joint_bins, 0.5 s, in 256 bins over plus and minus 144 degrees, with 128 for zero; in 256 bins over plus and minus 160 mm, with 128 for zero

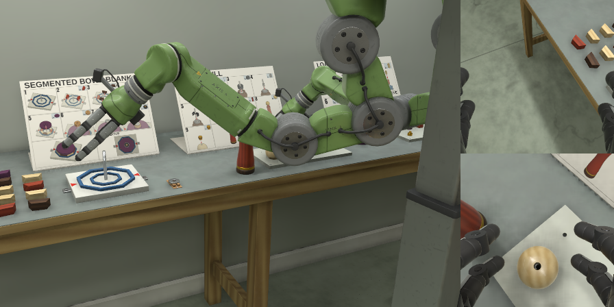R joints -3 -8 64 47 51 -86 74, 641 -67 87, 47 44 -77, 68 -74 -1, 71, tips 18 -43 146, 18 44 146, -18 43 146, -18 -44 147. L joints 53 -25 85 67 27 -94 120, 406 635 255, 43 61 -67, 82 -58 0, 126, tips 18 74 147, 18 -74 147, -18 -74 147, -18 74 147. Torso joints 701. Base. Camera -634 949 603, 78 -52 -34, -55 -83 2

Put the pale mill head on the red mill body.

128 128 127 128 128 129 127 143 128 128 128 128 128 128 128 128 128 128 128 128 128 128 128 128 128 128 128 255 128 128 128 128 128 128 128 128 128 128 128 128 128 128 128 128
